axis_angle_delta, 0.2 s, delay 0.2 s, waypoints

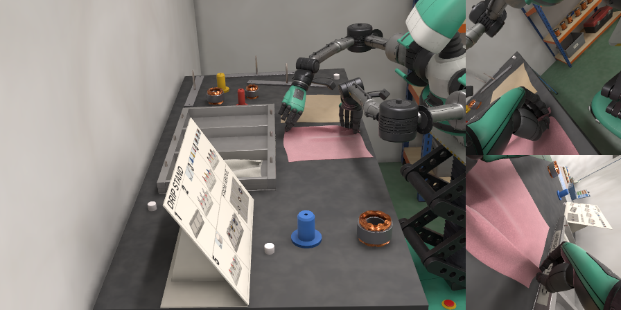R 554 -199 33, 42 -11 -90, 24 97 0, 0, tips 16 40 124, 16 55 125, 7 44 65, -10 42 58, -22 41 53. L 333 -147 13, 0 -2 -100, 36 93 -1, 4, tips 16 -41 121, 21 -59 124, 4 -61 124, -12 -60 122, -28 -62 109. Base. Camera 924 1500 845, -9 -88 -46, -99 14 -7

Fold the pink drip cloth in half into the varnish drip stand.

right position: 0.0 0.0 -0.1; rotation: 0.95 0.15 -0.26 0.7; thumb: 0.0 0.5 -0.2; index: 0.1 -0.5 -0.2; middle: 0.0 0.0 0.0; ring: 0.0 0.0 -0.1; little: 0.0 0.0 0.0
left position: 0.0 0.1 -0.3; rotation: 1.00 0.03 -0.07 0.2; gripper: 0.2; thumb: 0.0 -0.3 0.0; index: 0.0 0.2 0.0; middle: 0.0 0.1 0.0; ring: 0.0 0.2 0.0; little: 0.0 0.2 0.0
base: 0.0 0.0 0.0
